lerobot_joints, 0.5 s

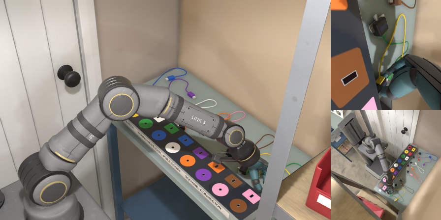R joints 5 44 -24 84 -12 20 -28, 557 -288 877, -21 -65 -73, 96 2 -29, 10, tips 12 23 104, 13 55 105, 6 36 55. Torso joints 507. Base. Camera -155 -722 1838, 48 59 -65, 78 -62 1
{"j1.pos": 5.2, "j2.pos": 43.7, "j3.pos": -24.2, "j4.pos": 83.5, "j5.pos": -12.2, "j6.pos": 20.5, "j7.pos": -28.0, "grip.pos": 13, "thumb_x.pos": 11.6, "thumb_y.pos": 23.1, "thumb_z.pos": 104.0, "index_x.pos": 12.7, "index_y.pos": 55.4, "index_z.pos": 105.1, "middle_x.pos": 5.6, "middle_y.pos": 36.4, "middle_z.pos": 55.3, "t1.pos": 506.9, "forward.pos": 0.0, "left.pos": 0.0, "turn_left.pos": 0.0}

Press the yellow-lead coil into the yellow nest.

{"j1.pos": 7.3, "j2.pos": 31.1, "j3.pos": -21.8, "j4.pos": 83.1, "j5.pos": -11.0, "j6.pos": 27.2, "j7.pos": -32.2, "grip.pos": 0, "thumb_x.pos": 15.9, "thumb_y.pos": 47.0, "thumb_z.pos": 95.0, "index_x.pos": 16.8, "index_y.pos": 30.6, "index_z.pos": 95.1, "middle_x.pos": 5.6, "middle_y.pos": 36.9, "middle_z.pos": 53.3, "t1.pos": 506.9, "forward.pos": 0.0, "left.pos": 0.1, "turn_left.pos": 0.0}
